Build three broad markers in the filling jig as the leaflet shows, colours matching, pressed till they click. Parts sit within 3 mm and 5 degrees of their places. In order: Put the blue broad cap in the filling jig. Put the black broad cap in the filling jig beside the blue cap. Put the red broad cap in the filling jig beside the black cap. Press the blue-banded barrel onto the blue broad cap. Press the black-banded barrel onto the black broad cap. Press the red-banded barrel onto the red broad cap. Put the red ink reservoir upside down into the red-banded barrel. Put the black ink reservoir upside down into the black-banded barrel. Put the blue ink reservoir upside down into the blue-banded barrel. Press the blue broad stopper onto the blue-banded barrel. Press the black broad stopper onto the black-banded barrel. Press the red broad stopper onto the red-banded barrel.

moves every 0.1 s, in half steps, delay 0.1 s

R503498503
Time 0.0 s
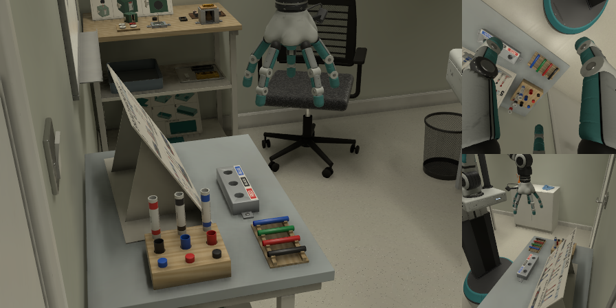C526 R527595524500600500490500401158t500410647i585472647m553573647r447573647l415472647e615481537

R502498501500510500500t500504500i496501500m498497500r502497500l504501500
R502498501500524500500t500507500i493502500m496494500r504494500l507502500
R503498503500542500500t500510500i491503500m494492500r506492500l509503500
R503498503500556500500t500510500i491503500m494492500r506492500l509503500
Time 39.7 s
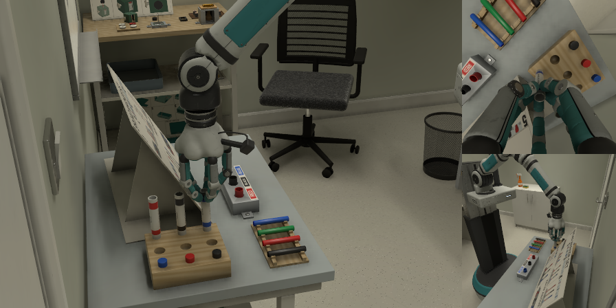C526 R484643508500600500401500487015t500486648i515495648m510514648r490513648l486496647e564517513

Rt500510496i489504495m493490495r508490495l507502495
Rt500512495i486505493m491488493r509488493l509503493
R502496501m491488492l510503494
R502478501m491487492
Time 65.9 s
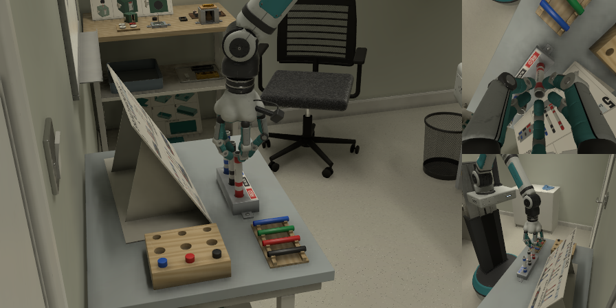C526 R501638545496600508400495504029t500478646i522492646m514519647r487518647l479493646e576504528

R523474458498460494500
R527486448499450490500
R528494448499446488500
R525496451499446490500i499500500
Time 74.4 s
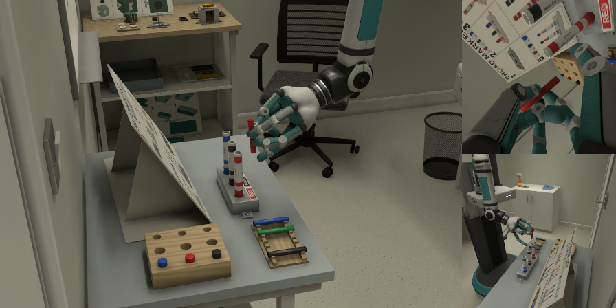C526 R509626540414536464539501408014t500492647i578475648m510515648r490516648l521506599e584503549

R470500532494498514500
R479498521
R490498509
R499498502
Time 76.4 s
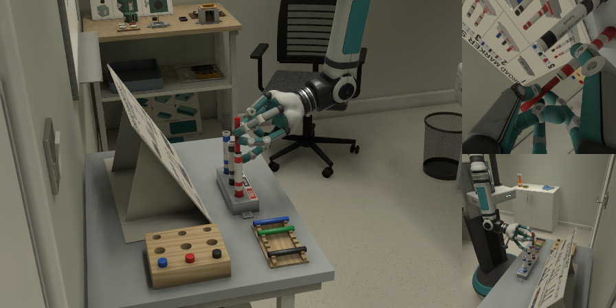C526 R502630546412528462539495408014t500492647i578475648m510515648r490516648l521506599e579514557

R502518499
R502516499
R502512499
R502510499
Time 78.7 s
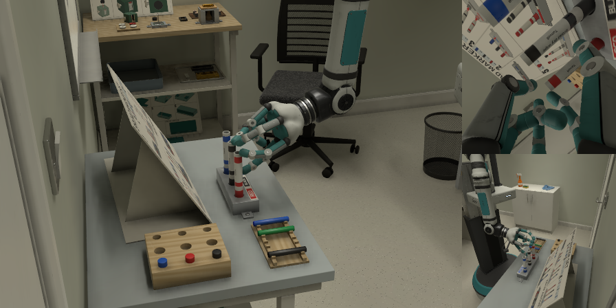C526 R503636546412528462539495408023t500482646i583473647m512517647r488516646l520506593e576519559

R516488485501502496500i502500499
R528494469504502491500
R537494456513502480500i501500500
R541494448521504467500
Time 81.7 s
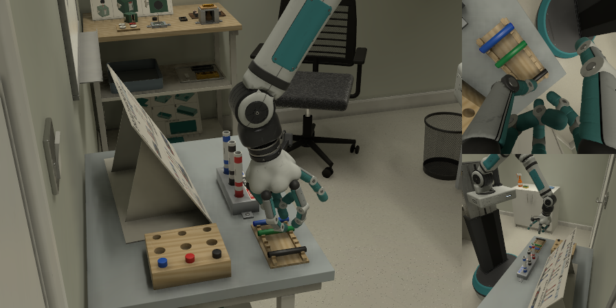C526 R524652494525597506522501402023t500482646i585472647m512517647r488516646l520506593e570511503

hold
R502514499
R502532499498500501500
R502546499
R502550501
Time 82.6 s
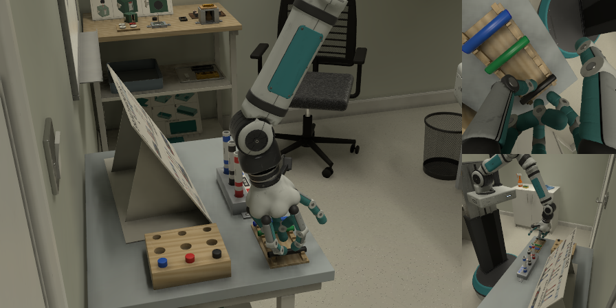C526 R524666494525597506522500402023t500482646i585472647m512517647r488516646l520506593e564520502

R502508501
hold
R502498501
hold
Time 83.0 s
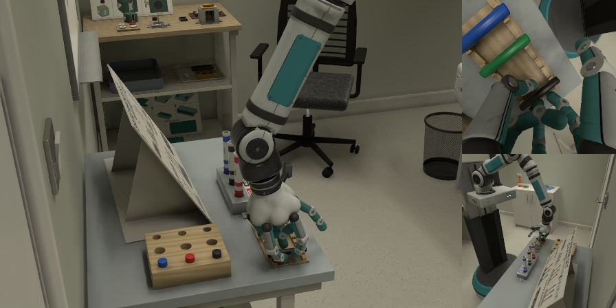C526 R524669494525597506522500402023t500482646i585472647m512517647r488516646l520506593e562522502

Rt500504500m499498500r502498500
hold
Rt500504500m498498500
Rt500504499m498498500r501498500
Rt500504499r501498500
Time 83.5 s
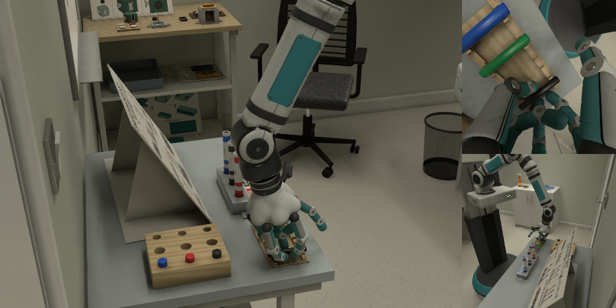C526 R524669494525597506522500402018t500485646i585472647m511515647r489515646l520506593e562522502

Rt500504499m499498500r501498500
Rt500504499m498497499r501498500
Rt500504499
Rt500504499m498497499
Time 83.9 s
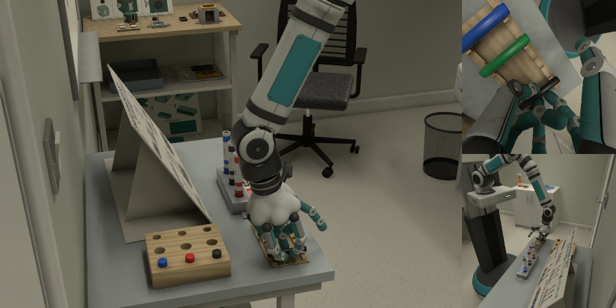C526 R524669494525597506522500402014t500489646i585472647m510514647r490514647l520506593e562522502

Rt500504499r501498500
Rt500504499
Rt500505499
Rt500506498
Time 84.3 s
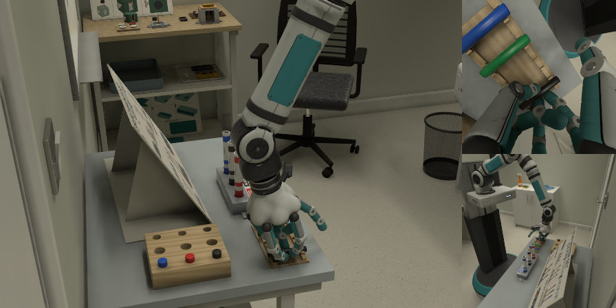C526 R524668494525597506522500402013t500490647i585472647m509513648r490514648l520506593e562522502

R502496501
R502480501
R502458501499498502500
R502434501498492515500
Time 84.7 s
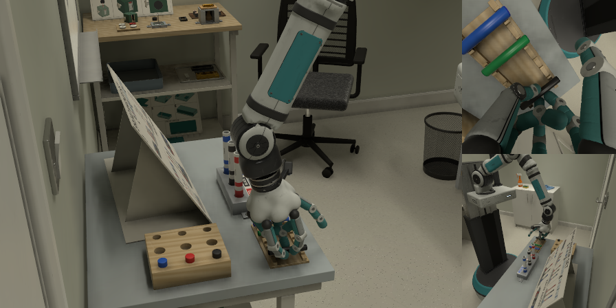C526 R524666494525597506522500402013t500491647i585472647m509514648r490515649l520506593e563521502

R506422505500486529500
R507414508499484538500
R506414515496484543500
R503418524495484545500
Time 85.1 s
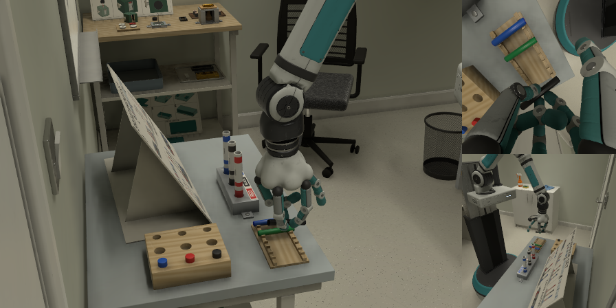C526 R524649495501600506531505405013t500491647i585472647m509514648r490515649l520506593e576504503

R503422530493486546500
R502430543491490546500
R502438556491494546500
R502454570488498545500
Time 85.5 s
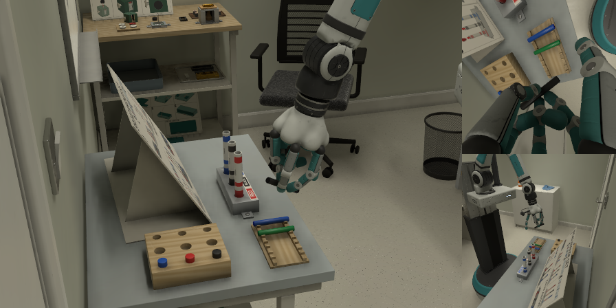C526 R523633502466594498537512408013t500491647i585472647m509514648r490515649l520506593e595488510

R499468584485502542500
R492484594485506540500
R488494595482508539500
R483500592480508539500
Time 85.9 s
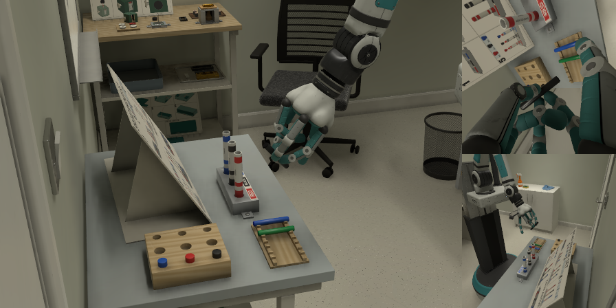C526 R521627520439579490531512406013t500491647i585472647m509514648r490515649l520506593e602485520

R476502590478508538500
R465502587478506540500
R457502581480504539500
R454502578482502539500
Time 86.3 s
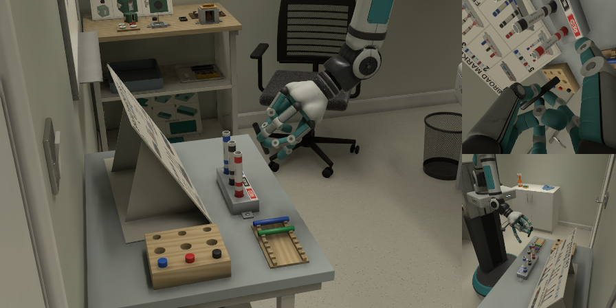C526 R514627539419556482524504403013t500491647i585472647m509514648r490515649l520506593e592492537

R453502574484502538500
R457500567489500532500
R464500554495500526500
R471498542498500515500
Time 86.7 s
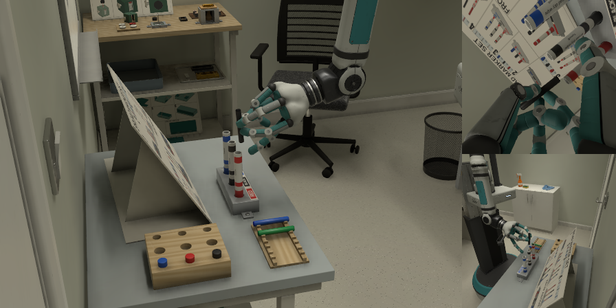C526 R503627554408531477524500403013t500491647i585472647m509514648r490515649l520506593e583507553

R478498531
R491498517
hold
R502498499
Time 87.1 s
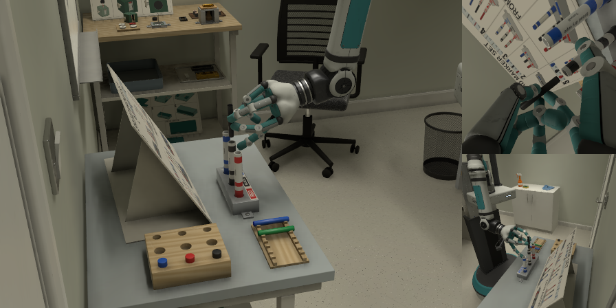C526 R500627560407527477524500403013t500491647i585472647m509514648r490515649l520506593e581512558

hold
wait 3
R501498498
hold
hold
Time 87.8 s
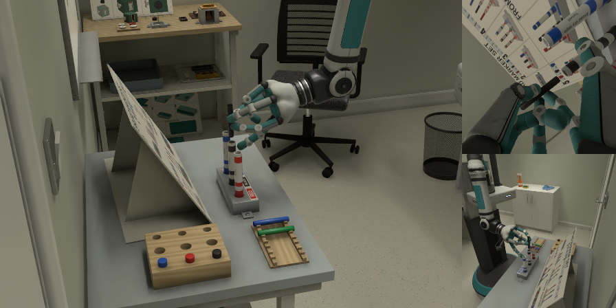C526 R499627560407528477524500403013t500491647i585472647m509514648r490515649l520506593e581512558

hold
R502504501501500502500
R505510503
R505516503
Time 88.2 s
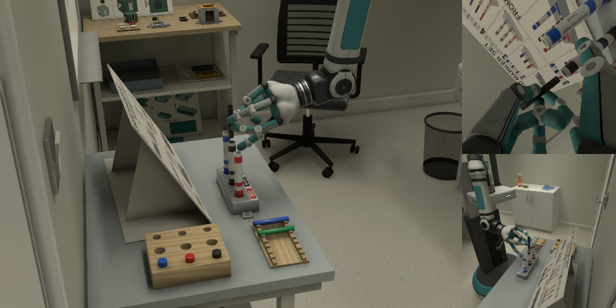C526 R500628560406527478524501403013t500491647i585472647m509514648r490515649l520506593e581512558

R503518503
R502520501
R502518499
R502518499
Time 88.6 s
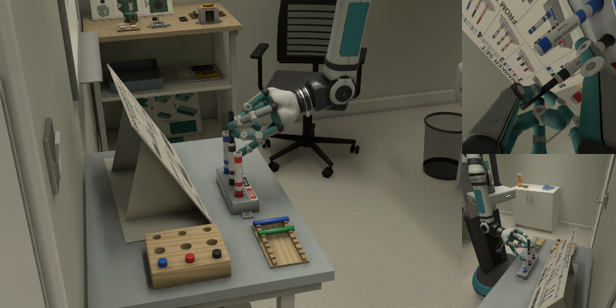C526 R500632560406527478524501403013t500491647i585472647m509514648r490515649l520506593e579516560

R502514499
R502512499
R502510499
hold
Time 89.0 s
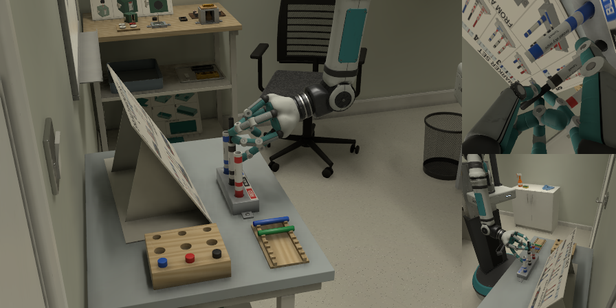C526 R500635560406527478524501403013t500491647i585472647m509514648r490515649l520506593e577519561

hold
hold
Rt500497500m501502500r497501500
hold
Rt500497500m502502500r496501500
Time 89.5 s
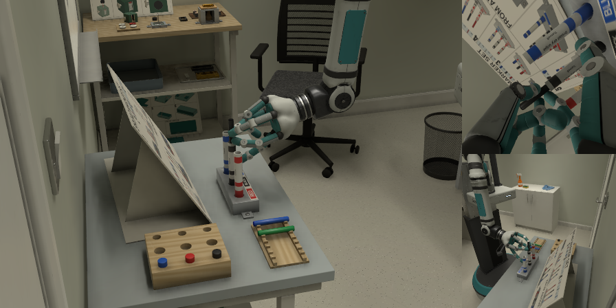C526 R500636560406527478524501403015t500490647i585472647m509515648r489516649l520506593e577520561

Rt500497500r498502500
Rt500497500r499502500
Rt500497500m501501500
Rt500497500m502501500r501501499
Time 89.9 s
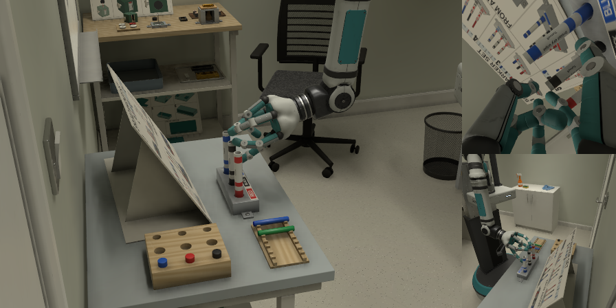C526 R500636560406527478524501403021t500486647i585472647m511516648r486517649l520506593e577520561

Rt500497500r501500499
Rt500497500
Rm500500499r501499499
hold
hold
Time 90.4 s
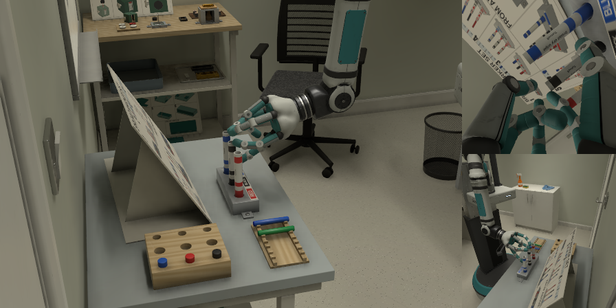C526 R500636560406527478524501403024t500482647i585472647m512517647r488517647l520506593e577520561

R502490499
R505484496
R517486487503500495500
R529494477505502490500
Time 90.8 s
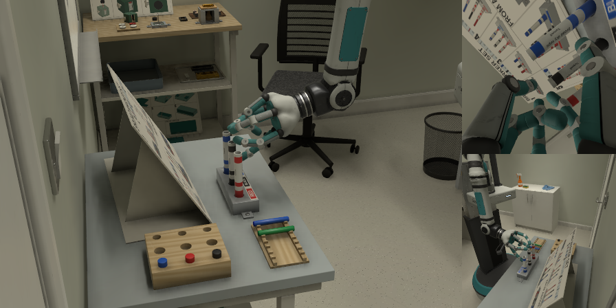C526 R500634560406527478523501403023t500482647i585472647m512517647r488517647l520506593e578518561

R535496469512504478500
R539496463518506463500
R543492460522506456500
R542494459524504453500
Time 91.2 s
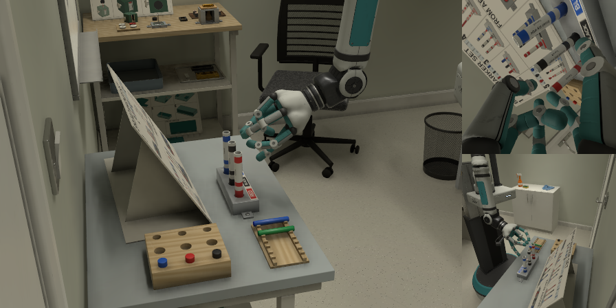C526 R508634553414548485521507402023t500482647i585472647m512517647r488517647l520506593e582507553

R537494456525502451500
R530494452527500450500
R520496446525500449500
R512496442522500448500
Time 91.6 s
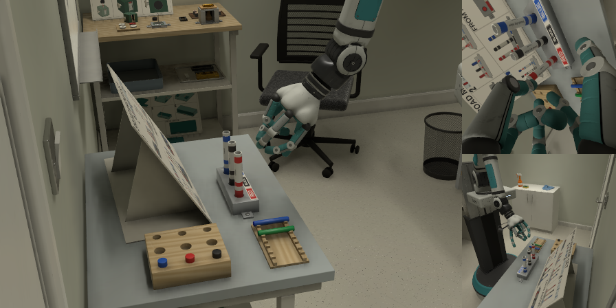C526 R516634543436577498524517405023t500482647i585472647m512517647r488517647l520506593e591492535

R503498441518502447500
R497502440513502446500
R494512443509504445500
R495524447505508444500
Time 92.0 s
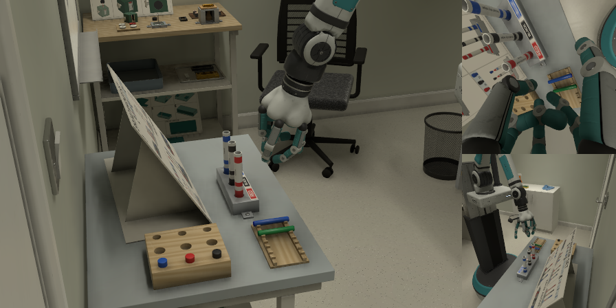C526 R518635531471595509530518406023t500482647i585472647m512517647r488517647l520506593e593490522

R494536458499512446500
R495544470496512449500
R497546484493512456500
R498544492494512466500
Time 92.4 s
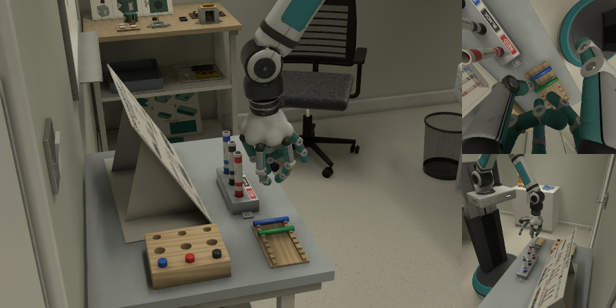C526 R517643522511599509527506404023t500482647i585472647m512517647r488517647l520506593e578501517

R501538498496508478500
R502532499497504490500
R502516501
R502504501500500500500
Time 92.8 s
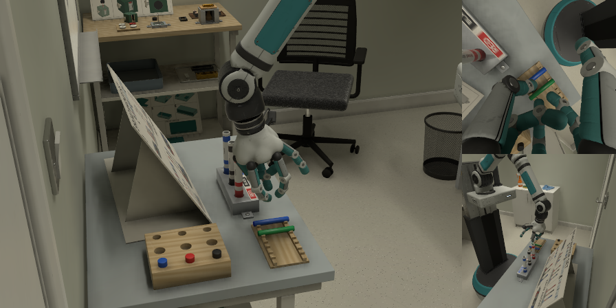C526 R518651521525597506522500402023t500482647i585472647m512517647r488517647l520506593e568512517

hold
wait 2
R501498504
hold
R501498504
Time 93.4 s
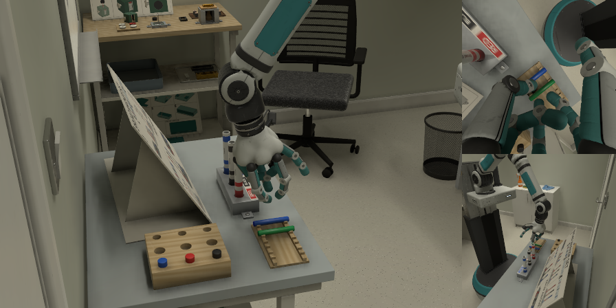C526 R517652521525597506522500402023t500482647i585472647m512517647r488517647l520506593e567513518

hold
hold
hold
R502516501
R502534501
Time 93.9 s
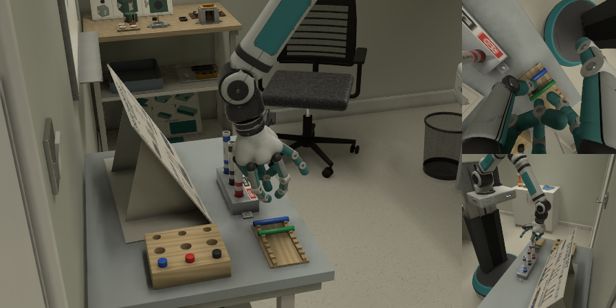C526 R517651522525597506522500402023t500482647i585472647m512517647r488517647l520506593e567513518

R502546501
R501550502
R502548501
R502542501
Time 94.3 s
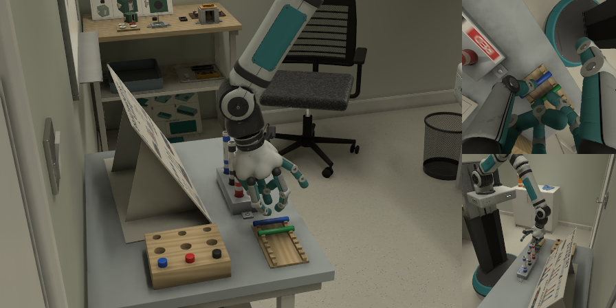C526 R517661522525597506522500402023t500482647i585472647m512517647r488517647l520506593e563519518

R502530501
R502520501
R502510501
hold
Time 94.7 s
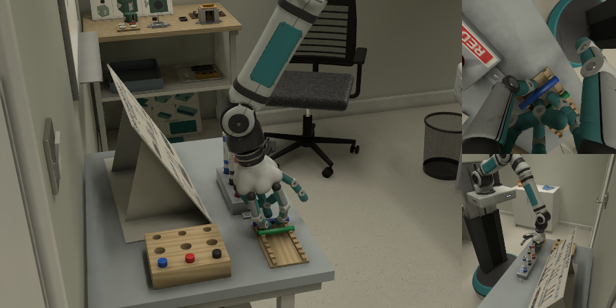C526 R517669522525597506522500402023t500482647i585472647m512517647r488517647l520506593e560524518

hold
Rt500504500m499498500
Rr501498500
Rt500504500m499498500
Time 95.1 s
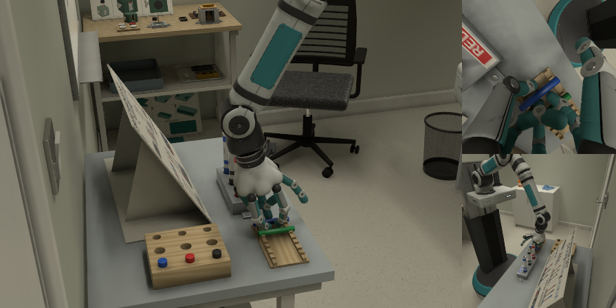C526 R517669522525597506522500402021t500484647i585472647m512516647r488516647l520506593e560524518

Rt500504499m499498500r502498500
Rt500505499m498498500r502498500
Rt500505499
Rt500505499m498498500r501498500
